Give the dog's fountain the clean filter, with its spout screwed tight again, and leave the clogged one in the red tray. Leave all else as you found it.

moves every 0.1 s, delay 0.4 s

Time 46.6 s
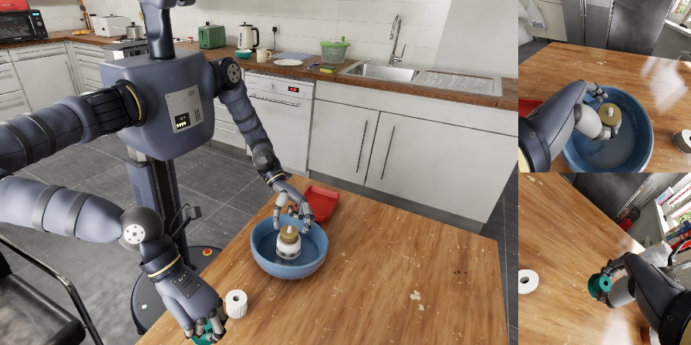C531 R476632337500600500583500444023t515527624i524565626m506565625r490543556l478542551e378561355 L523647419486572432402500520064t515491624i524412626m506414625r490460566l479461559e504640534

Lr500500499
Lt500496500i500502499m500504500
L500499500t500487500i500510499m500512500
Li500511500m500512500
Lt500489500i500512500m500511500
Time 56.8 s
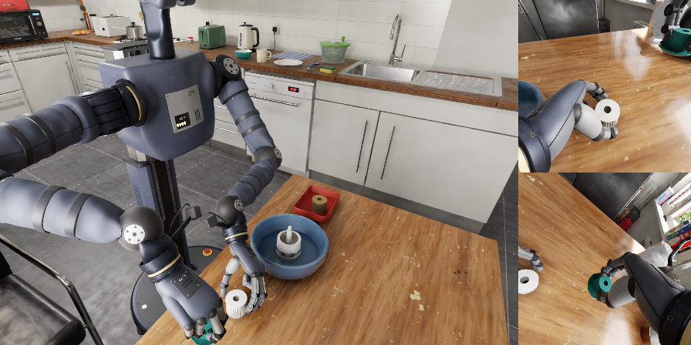C531 R476632337500600500583500444023t515527624i525565625m506565625r490543556l478542551e378562355 L487662372470582451415500552064t515492624i524414625m506414625r490460566l478461559e509627485

L500500500t501487498i499505499m500505498r500500498l501499499
Lt502477495i499510498m500509497r500500497l501499497
Lt502474494i499513498m500512496r500500497
Lt502473493i499515497m499514496r500500497l501500498
Lt502474494r500500497l500500498
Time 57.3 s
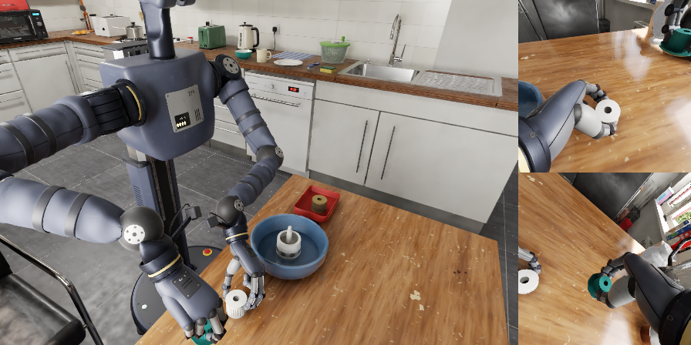C531 R476632337500600500583500444023t515527624i525565625m506565625r490543556l478542551e378561355 L488662372470582451415500552047t515485625i524423625m506423626r490460566l478461559e510625485

L500497501r500500497l500500498
L502485503r500500497l500500498e511492499
L505470505r500500497l500499498e517487499
L507458508e518486500
L508453511500499500500e518487502
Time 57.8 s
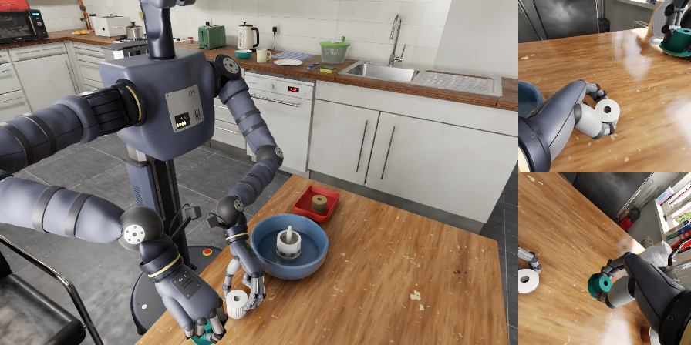C531 R476632337500600500583500444023t515527624i525565625m506565625r490543556l478542551e378561355 L488662372470582451415500552045t515483624i524424625m506424625r490460561l479460555e510625485

L513455518500497500500r500499498l500499498e519488506
L518460525500494500500e519491512
L525470533500491500500e518495520
L528479538500489500500r499498499e517499525
L530485540501488500500e515501528
